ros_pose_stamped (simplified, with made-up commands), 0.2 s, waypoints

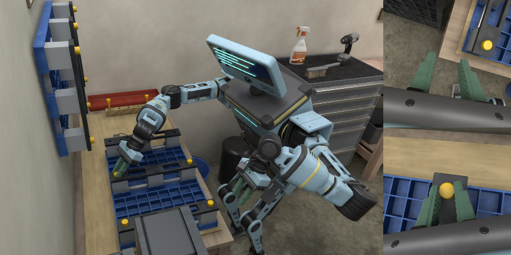R 754 -48 126, 62 10 -77, 17 -99 0, 20. L 454 350 229, 37 -3 -93, -10 -100 0, 33. Base. Camera 965 873 974, -42 -71 -56, -88 48 5
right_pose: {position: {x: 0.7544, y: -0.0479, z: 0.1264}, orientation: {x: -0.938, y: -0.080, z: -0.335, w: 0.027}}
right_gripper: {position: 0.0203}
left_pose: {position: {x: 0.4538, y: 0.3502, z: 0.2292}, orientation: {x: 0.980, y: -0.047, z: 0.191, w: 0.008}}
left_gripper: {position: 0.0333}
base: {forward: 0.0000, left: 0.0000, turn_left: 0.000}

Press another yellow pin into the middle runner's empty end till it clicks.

right_pose: {position: {x: 0.7547, y: -0.0516, z: 0.1053}, orientation: {x: -0.946, y: -0.081, z: -0.313, w: 0.017}}
right_gripper: {position: 0.0005}
left_pose: {position: {x: 0.4571, y: 0.3500, z: 0.2288}, orientation: {x: 0.981, y: -0.047, z: 0.190, w: 0.008}}
base: {forward: -0.0001, left: 0.0000, turn_left: 0.000}
